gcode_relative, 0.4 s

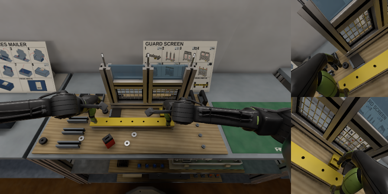R 441 -99 92, 0 0 -100, 100 0 0, 57, tips 15 11 124, 23 83 125, 6 83 125, -10 40 66, -21 39 60. L 442 218 122, 0 0 -100, -100 1 0, 59, tips 15 -10 124, 24 -83 126, 7 -84 126, -10 -40 66, -21 -39 60. Base. Head 0 49. Camera 101 1 625, 66 0 -75, 0 -100 0

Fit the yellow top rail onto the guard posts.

T1 G91 G1 X0.0 Y0.0 Z0.0 A0.0 B0.0 C0.0 S57.8
T2 G91 G1 X-2.1 Y11.1 Z-26.1 A0.4 B0.1 C0.4 S58.6
